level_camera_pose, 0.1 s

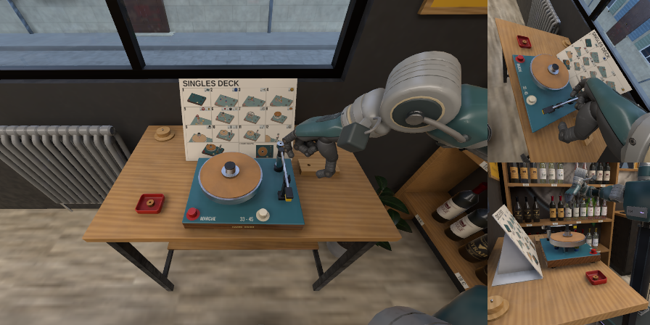R 131 304 290, 0 100 0, -65 1 76, 39, tips 15 9 115, 15 85 116, 7 43 74, -10 40 66, -21 39 59. Base. Camera 1345, 0 71 70, 100 0 0
R533576323500600500435501576039t500500500i500500500m500500500r500500500l500500500 B500500500

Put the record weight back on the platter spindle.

done
